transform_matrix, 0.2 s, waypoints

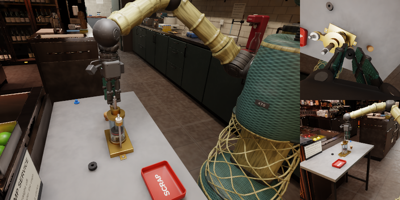R 810 -315 189, 0 0 -100, -12 -99 0, 25. Base. Camera 1037 231 496, -53 -70 -48, -81 59 3
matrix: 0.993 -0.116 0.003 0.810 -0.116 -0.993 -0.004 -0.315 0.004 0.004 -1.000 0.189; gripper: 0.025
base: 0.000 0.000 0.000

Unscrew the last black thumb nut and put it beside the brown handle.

matrix: 0.993 -0.116 0.003 0.809 -0.116 -0.993 -0.005 -0.316 0.004 0.005 -1.000 0.208; gripper: 0.000
